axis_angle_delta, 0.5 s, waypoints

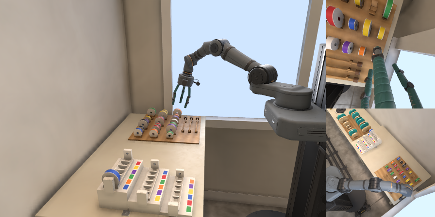R 606 -419 91, 24 1 -97, 84 -50 20, 82. Base. Camera 432 1026 556, 19 -93 -32, -98 -19 -3

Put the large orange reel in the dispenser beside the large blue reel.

position: 1.2 0.0 -4.8; rotation: -0.86 -0.50 0.06 0.4
base: 0.0 0.0 0.0
